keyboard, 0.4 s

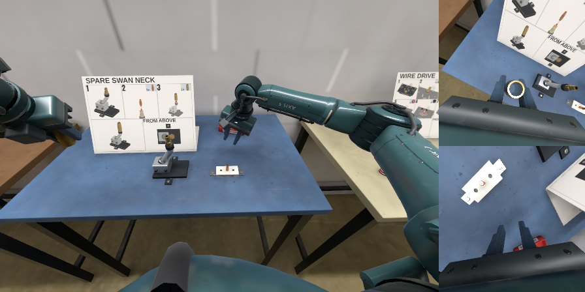R 43 365 469, -17 96 20, -88 -24 40, 30. L -358 224 297, -16 84 51, 95 0 30, 26. Base. Head -13 41. Camera 453, 0 65 76, 100 0 0

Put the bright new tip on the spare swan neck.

R> a6 f4 s51 k5 q15 l7 L> x26
